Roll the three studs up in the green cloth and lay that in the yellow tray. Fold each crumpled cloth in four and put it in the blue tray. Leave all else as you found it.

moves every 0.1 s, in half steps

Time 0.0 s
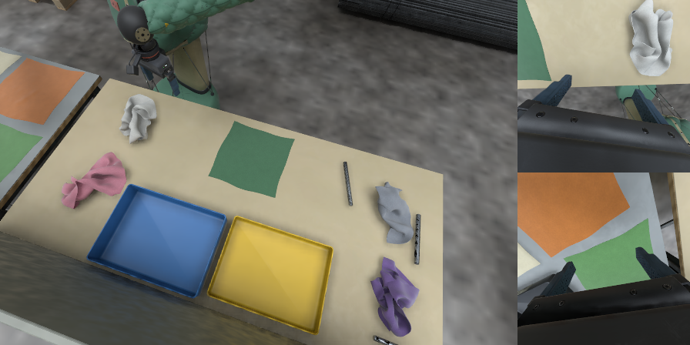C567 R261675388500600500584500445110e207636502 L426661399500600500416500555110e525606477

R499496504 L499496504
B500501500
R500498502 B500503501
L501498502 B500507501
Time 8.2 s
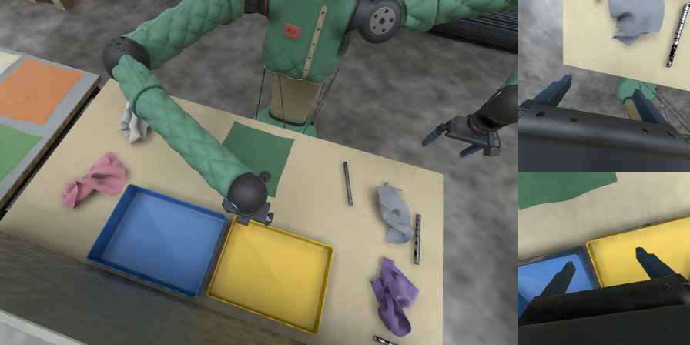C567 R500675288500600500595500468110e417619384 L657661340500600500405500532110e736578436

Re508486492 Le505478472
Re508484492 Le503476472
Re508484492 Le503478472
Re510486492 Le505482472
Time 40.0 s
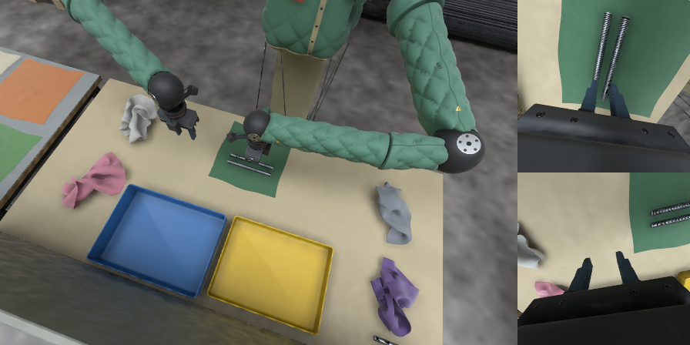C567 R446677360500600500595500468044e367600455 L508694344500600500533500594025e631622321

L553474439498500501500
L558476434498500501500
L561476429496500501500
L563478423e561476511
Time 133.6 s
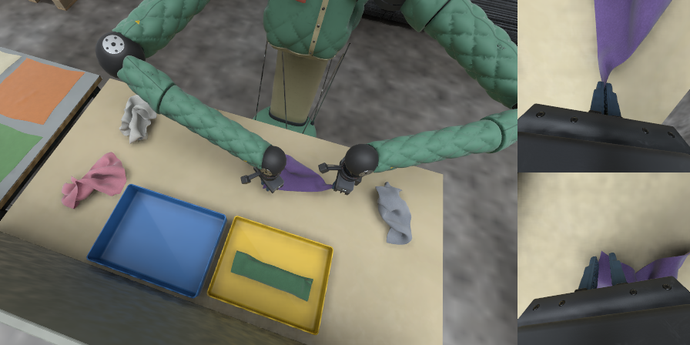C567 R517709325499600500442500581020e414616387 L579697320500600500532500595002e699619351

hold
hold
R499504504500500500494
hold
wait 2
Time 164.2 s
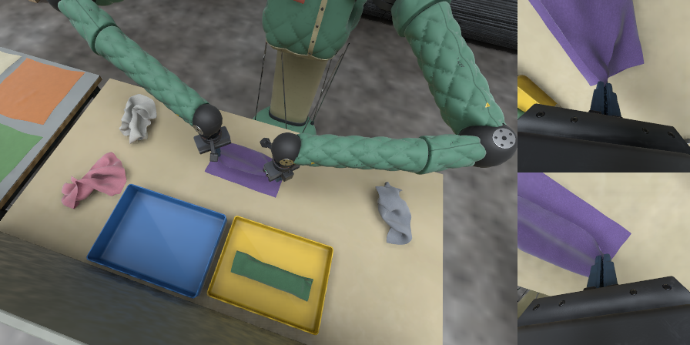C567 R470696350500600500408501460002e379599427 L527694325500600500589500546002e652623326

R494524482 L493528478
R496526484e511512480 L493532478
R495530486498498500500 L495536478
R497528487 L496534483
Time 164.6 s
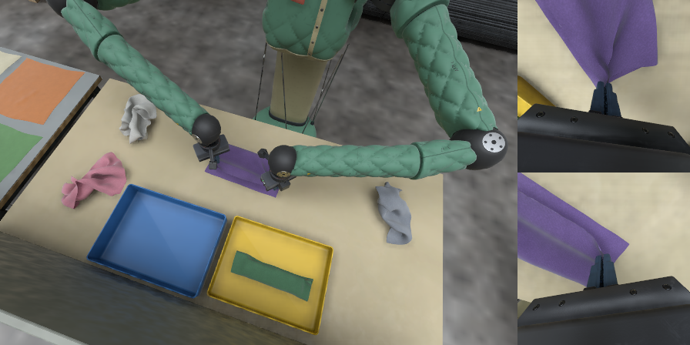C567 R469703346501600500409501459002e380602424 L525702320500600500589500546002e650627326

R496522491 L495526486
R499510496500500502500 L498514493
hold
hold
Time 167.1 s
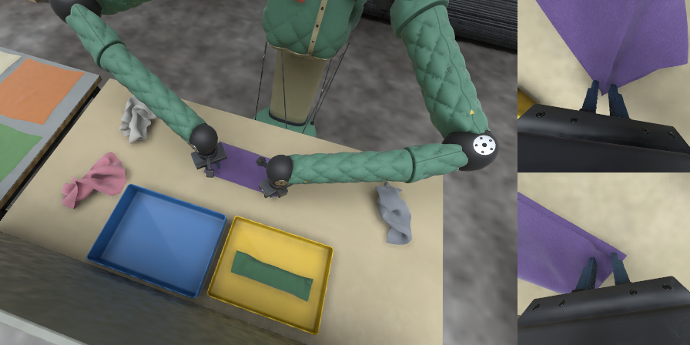C567 R466709343500600500409500459027e381605423 L524709318500600500589500546019e648631327

R492498498
R494498499500500500507 L502500500500500500505
R494500499
R494498499
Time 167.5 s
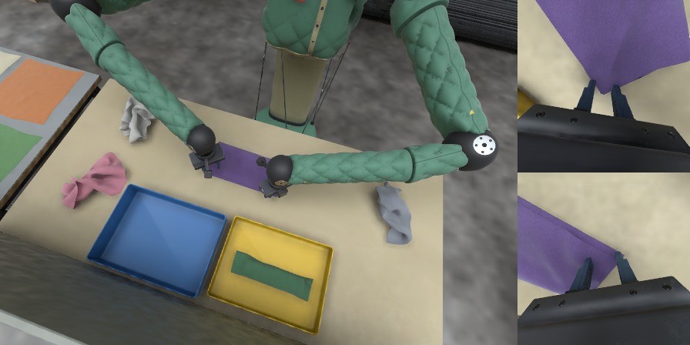C567 R464709342501600500409501459040e380605424 L524709318500600501589500546030e648631327

hold
hold
hold
R502484500 L501484502498498500500
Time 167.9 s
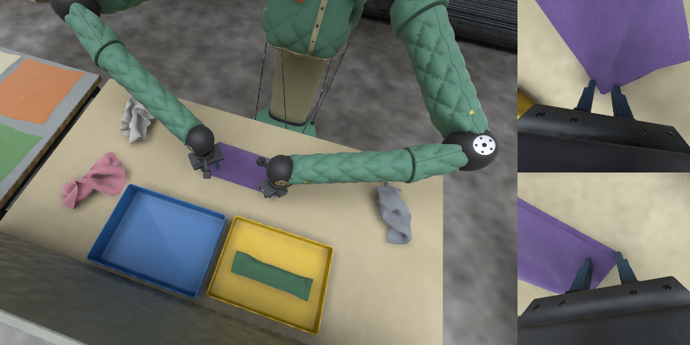C567 R464709342501600500409501459040e380605424 L524709318500600501589500546030e648631327

R502470500500502502500 L501468504498496500503
R502462500500504502500 L500460506500492500500
R502464500500504500503 L501464511500490500500
R502474500500504500500 L501476511500490500500
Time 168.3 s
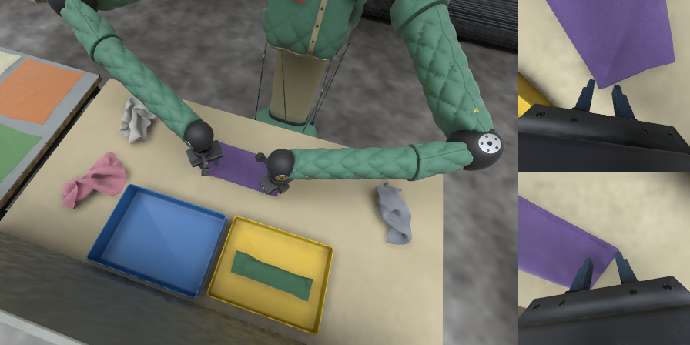C567 R464702341500600500408500461043e380602425 L524702319500600500586500552033e649628326

R502486499500506500504 L501486511500488500500
R505492497500506500500 L502490515500484500500
R505492495500506500500 L501492519500480500505
R507492496500508500500 L503492521500478500500
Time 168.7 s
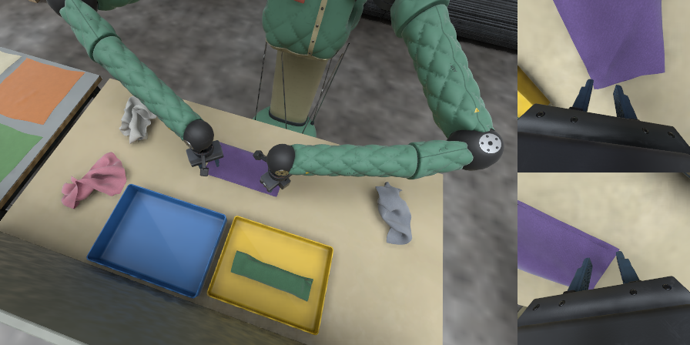C567 R464701340500600500406500466044e380602424 L524700322500600500578500562038e649628326

R507492496500508500503 L504492524500476500500e496502499
R509492496500508500500 L504492526500474500500
R509492496500508500500 L503492528500472500505
R509494496500510500500e511500482 L503494530500468500500
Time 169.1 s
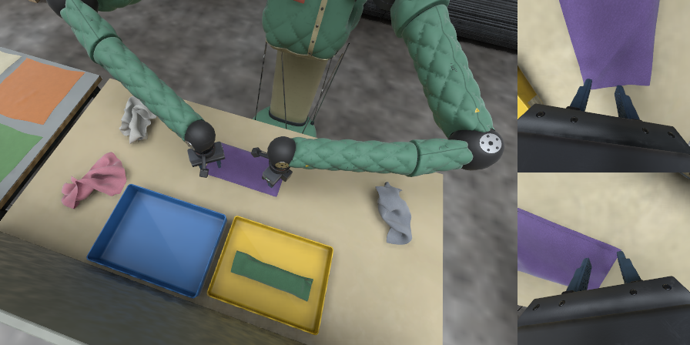C567 R466700339501600500404500471047e381602423 L525699327500600500566500575043e650629327

R510496494500510500503 L503494530500468500500
R512494493500510500500 L503494530500468500500
R512494493500510500500 L503494530500466500505
R512494493500512502500 L502496532500464500500
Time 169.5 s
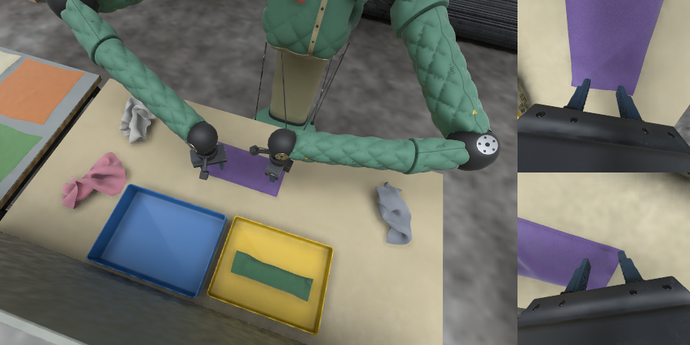C567 R468699337501600500402501480050e382601421 L525698334500600500542500591048e650631327

R512496495500512502503 L502496532500464500500
R514496495500510500500 L502496532500464500500
R514496493500510500500 L501496529500464500505
R514496493500510500500 L499496527500464500500
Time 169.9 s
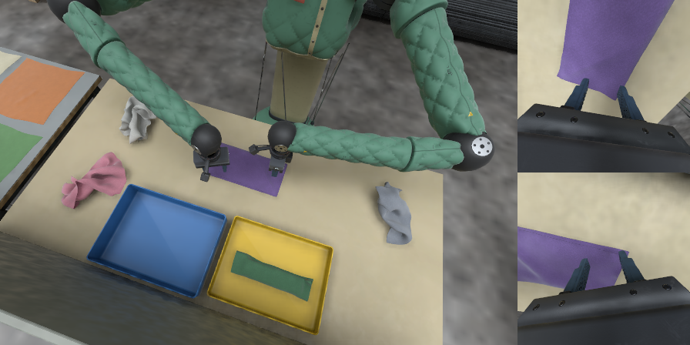C567 R471699335500600500401500488053e384602418 L525698340500600500515500599053e650635328

R514496495500512500503 L499496527500464502500
R514496495500512500500 L498498524500466500500e489514501
R514496495498510500500 L497498522500466500504e488508499
R514496495498510500500 L495496519500468500500e487512501
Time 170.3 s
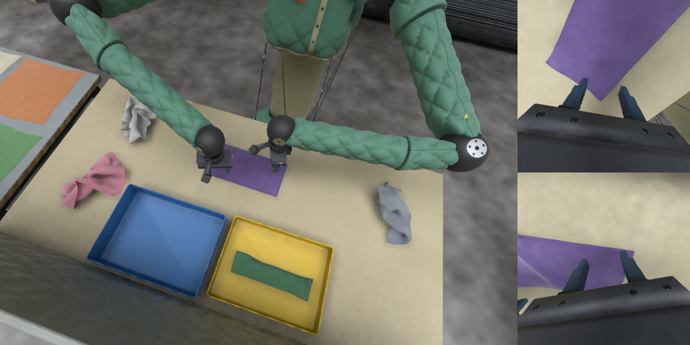C567 R473699334500600500400500495056e385602416 L524698344500600500492500600057e649637329

R516498496500510500503 L494496517500470500500e489516501
R517498496500510500500 L492498516500468500500
R517498496500510500500 L488500515500466500503
R517498496500512500500 L483500516500466500500
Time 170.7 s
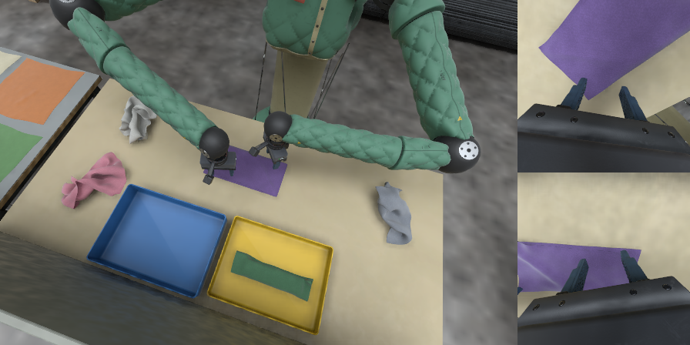C567 R477699333501600500400501504059e387603413 L522698348500600500465500594060e647640329

R519500497500512500503 L482500516500466500500
R521500497500512502500 L479500517500466500500
R522500495500512502500 L479500517500464500503
R524500496500512500500e521508474 L477500519500464500500
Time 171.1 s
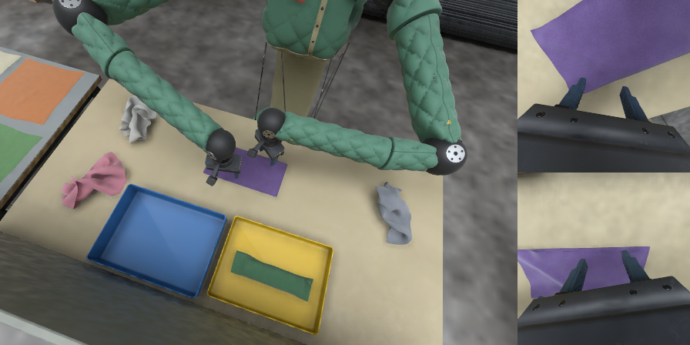C567 R481699331500600500401500513062e389604410 L517699351501600500442500581063e641645330

R524500496500512500500e521506474 L475502516500464502500
R524500494500512500500e521506474 L473502518500464502500
R524502496500512500503 L475502518500464500503
R522500495500510500500 L476500514500466500500
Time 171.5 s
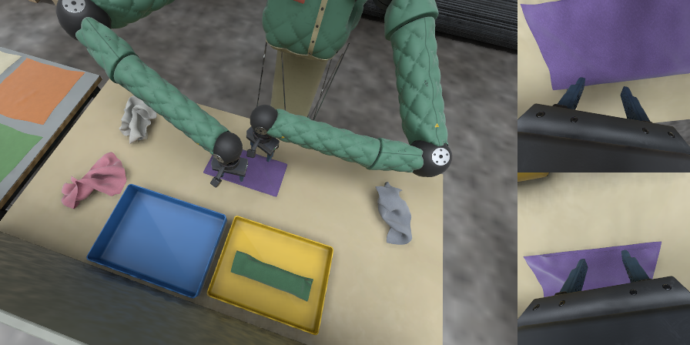C567 R486700330500600500402500522062e393604406 L511700354500600500422500563066e635650330

R522500495500510500504 L476502514500468500500e468516502
R522500495500510500500 L476502514500470500500
R519500497498510500500 L478502515500474500500
R517500498498508500500 L482502514500476500500
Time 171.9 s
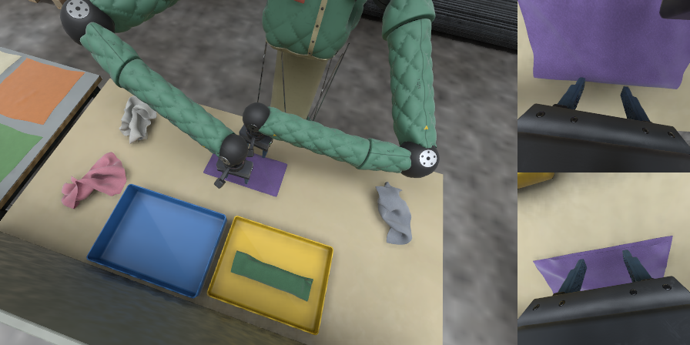C567 R490701329500600500404500529066e395605403 L506701357500600501410500544066e629654331

R517498498500506500500 L485500511498480500503
R515498498500506500500 L487498509498484501500
R511498499500504500500 L490500508500486502500
R506498500
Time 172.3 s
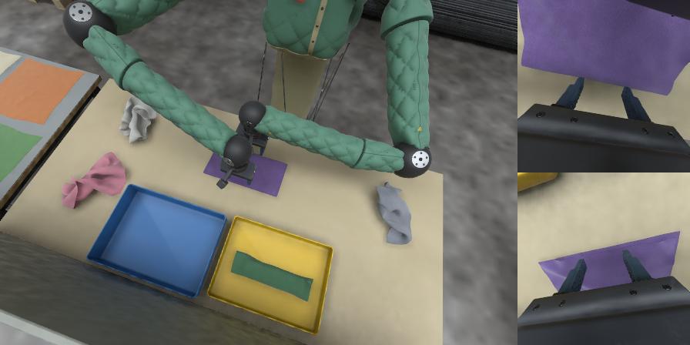C567 R492701328500600500405500533066e397606401 L503701359500600500406500534069e625657332

L500498502500498500500
hold
hold
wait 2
R502508500 L501508502
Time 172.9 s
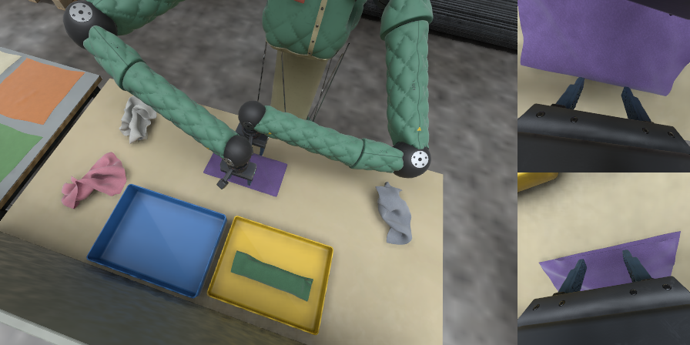C567 R492701328500600500405500533066e397606401 L503701359500600500406500533069e625657332

R502520500 L501520502500500500497
R502526500 L501526502
R500526500 L502524500
R500520500 L501520502
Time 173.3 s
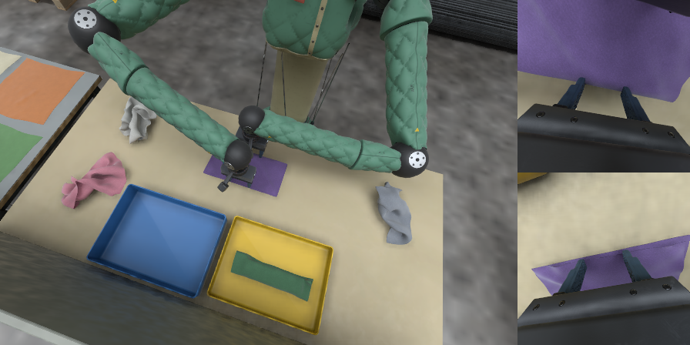C567 R492707328500600500405500533066e398609401 L503707359500600500406500533066e626659333

R502514500 L501516502
R503510503 L501512502
R503508503 L502508500
R501504502500500500497
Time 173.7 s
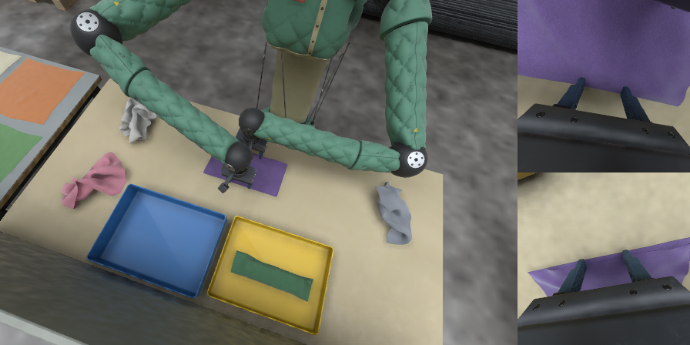C567 R492709328500600500405500533067e398611400 L503709359500600500406500533066e626661334

R501504502500500500509
hold
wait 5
R501504502500500500496 L501502502500500500495
hold
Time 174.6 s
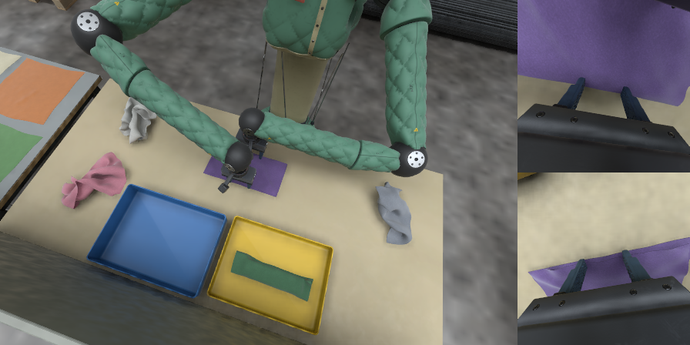C567 R492709328500600500405500533065e398611400 L503709359500600500406500533066e626661334

hold
hold
R501504502500500500494 L502502500500500500495
hold
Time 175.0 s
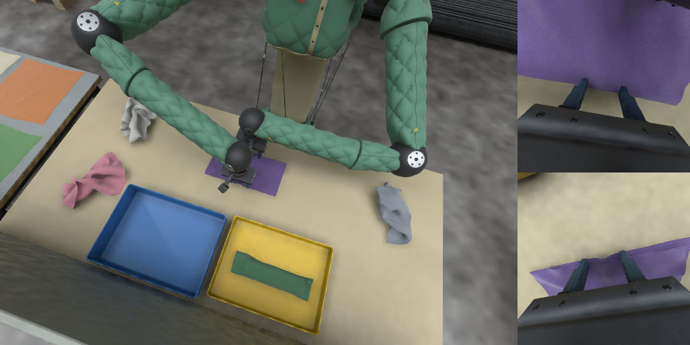C567 R492709327500600500405500533056e398611400 L503709359500600499406500533057e626661334

hold
hold
R501504502500500500496 L501502502502500500495
hold
hold
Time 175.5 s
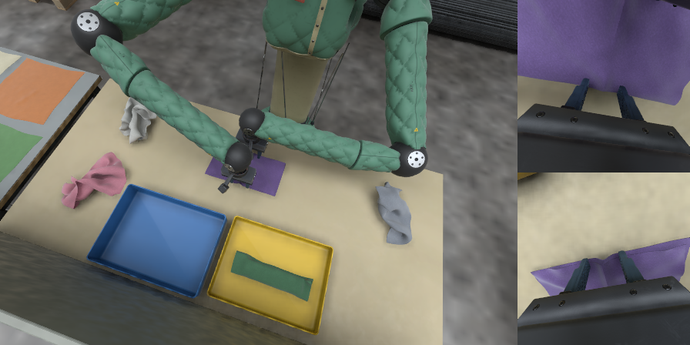C567 R492709327500600500405500533053e398611400 L503709359500600500406500533052e626661334

hold
R501504502500502500494 L501502502500500500495
hold
hold
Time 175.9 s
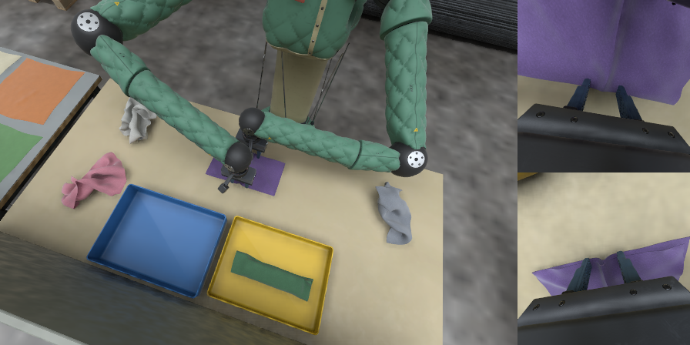C567 R492709327500600500406500533047e398611400 L503709359500600500406500533048e626661334

hold
R501504502498500500496 L502502500500500500495
hold
hold
hold
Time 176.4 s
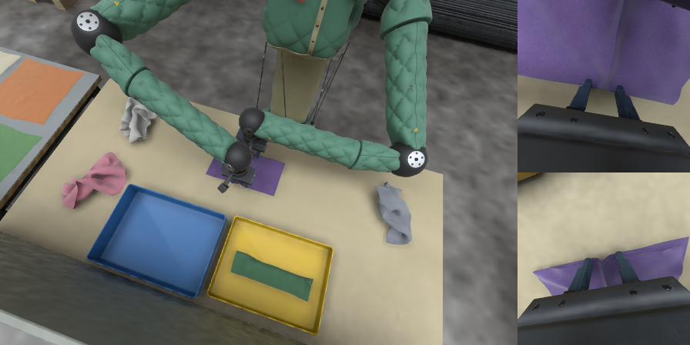C567 R492709327500600500406501533044e398611400 L503709359500600499406500533043e626661334

R501504502500500500495 L501502502500500500495
hold
hold
hold
R503504503500500500495 L501502502502500499495
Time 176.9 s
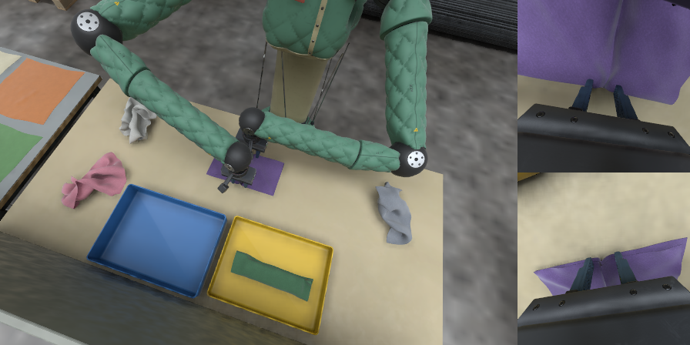C567 R492709327500600500406500533039e398611400 L503709359500600499406500533039e626661334

hold
hold
hold
R501504502500500500495 L502502500500500500495
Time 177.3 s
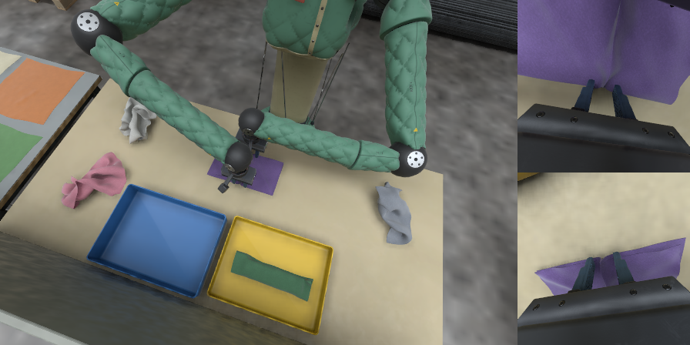C567 R492709327500600500406500533034e398611400 L503709359500600500406500533034e626661334

hold
hold
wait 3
R501504502500500500494 L501502502500500500495
hold
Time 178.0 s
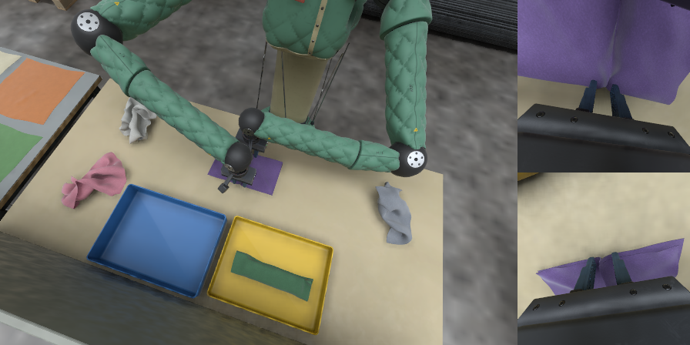C567 R492709327500600500406500533030e398611400 L503709359500600500405500533025e626661334

hold
hold
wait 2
R501504502500500500494 L502502500500500500494
hold
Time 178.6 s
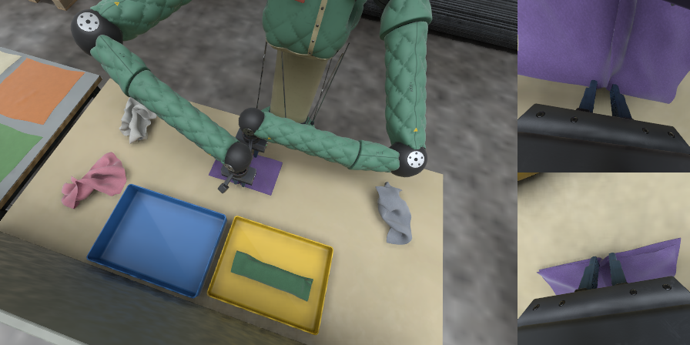C567 R492709327500600500406500533020e398611400 L503709359500600500406500533025e626661334

hold
hold
hold
hold
R501504502500500502494 L501502502500500500494
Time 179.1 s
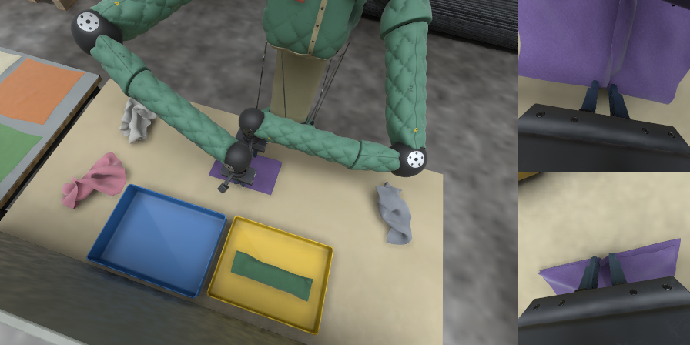C567 R492709327500600500406500533020e398611400 L503709359500600500406500533020e626661334

hold
hold
hold
hold
hold
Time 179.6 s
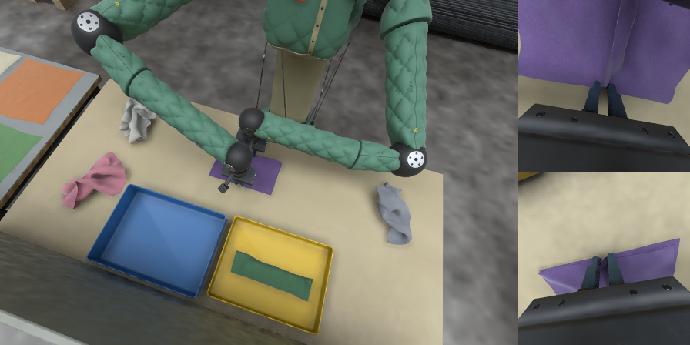C567 R492709327500600500406500533015e399611400 L503709359500600499405500533015e626661334

R501504502500500500494 L501502502502500500495
hold
hold
hold
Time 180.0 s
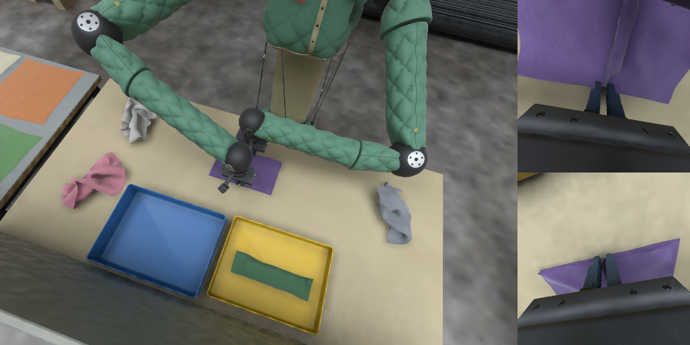C567 R492709327500600500406500533010e398611400 L503709359500600500405500533011e626661334

R501504504498500500497 L501502502500500500496
hold
hold
hold
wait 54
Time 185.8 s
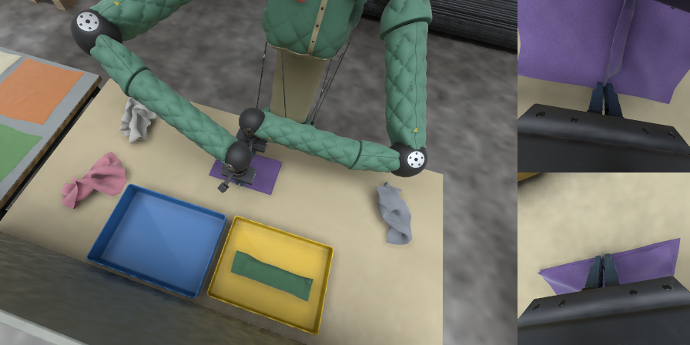C567 R492709327500600499406500533006e398611400 L503709359500600500405500533006e626661334

R501478502e504490493 L502476500e496486493
R501452502e501476496 L502450500e493474486
R501432502e498472500 L502430500500500500495
R501424504e495470503 L501424502
